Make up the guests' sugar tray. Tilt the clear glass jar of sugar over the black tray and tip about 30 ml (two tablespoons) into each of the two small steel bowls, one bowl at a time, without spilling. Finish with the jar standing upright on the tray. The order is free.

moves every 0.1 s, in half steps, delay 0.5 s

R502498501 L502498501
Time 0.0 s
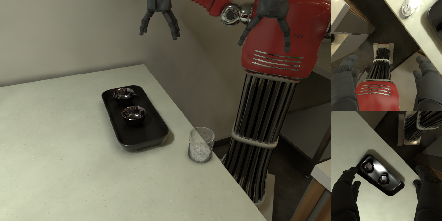C535 R496587508500600500592500461126t518426647i518574647m482574647r482426647e505546587 L585578457500600500408500539126t518574647i518426647m482426647r482574647e666528445

hold
R498500499498504499500
R496506495495510497500
R495514493491516495500
R492520489489522491500
R491524483488528489500
R491528479486534488500
R491534475484540484500
R493540468482544479500
R494544462481548476500
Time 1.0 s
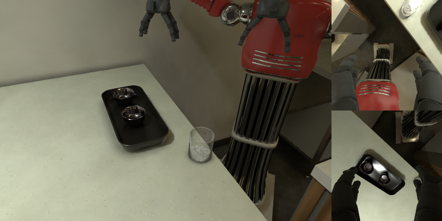C535 R495590505504600494587494451126t518426647i518574647m482574647r482426647e504550588 L585578457500600500408500539126t518574647i518426647m482426647r482574647e666528445

R495544456483550472500
R500546447484552468500
R505546443485552466500
R511546435486552460500
R516544431490550457500e493572475
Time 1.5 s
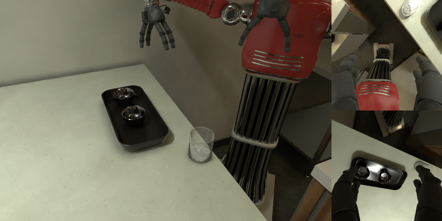C535 R493599498514597478563474427126t518426647i518574647m482574647r482426647e500565589 L585578457500600500408500539126t518574647i518426647m482426647r482574647e666528445

R522540425491548456500e495576468
R528534422491546456500e499572465
R535534421494544453500e502566464
R539526423497540452500e503556463
R543522423498536451500
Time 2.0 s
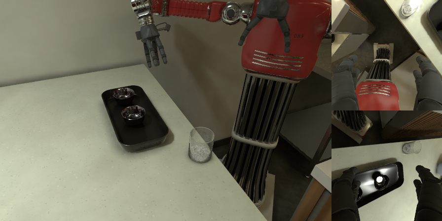C535 R494613482528585455508451413126t518426647i518574647m482574647r482426647e497585584 L585578457500600500408500539126t518574647i518426647m482426647r482574647e666528445

R547518425499532453500
R550514427500530454500
R549508433503526458500e510540458
R547504441503520463500e508530461
R546500448501516466500e509528464
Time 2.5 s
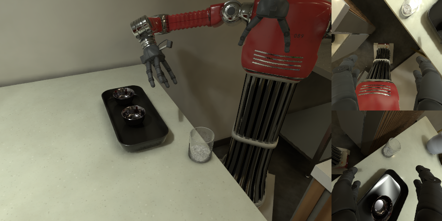C535 R504622459540567437453456423126t518426647i518574647m482574647r482426647e497603573 L585578457500600500408500539126t518574647i518426647m482426647r482574647e666528445

R541498456502512471500
R534496464502510476500
R529498473502508480500
R521498482501506487500
R512496491
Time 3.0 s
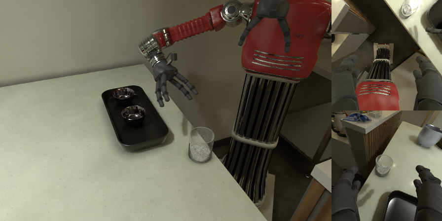C535 R518624438548549427422486439126t518426647i518574647m482574647r482426647e500614561 L585578457500600500408500539126t518574647i518426647m482426647r482574647e666528445

R505496498499500497500
R502496501
R501498503500500500500
hold
hold
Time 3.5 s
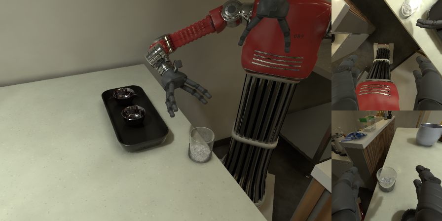C535 R525624431551543425417500444126t518426647i518574647m482574647r482426647e502619555 L585578457500600500408500539126t518574647i518426647m482426647r482574647e666528445

hold
R501494503
hold
hold
hold
